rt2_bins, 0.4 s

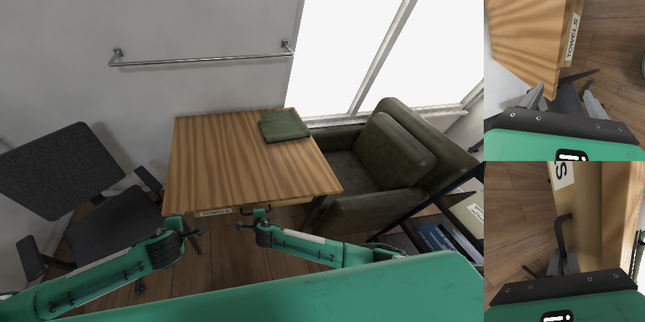R 519 -134 713, 75 -1 -66, 66 0 75, 12. L 433 163 872, 62 -1 -78, -78 0 -62, 81. Base. Head -9 49. Camera 130 -11 1546, 65 -10 -75, -15 -99 0

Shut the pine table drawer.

0 130 128 129 127 128 128 235 128 128 128 128 128 128 68 128 128 128 128 128
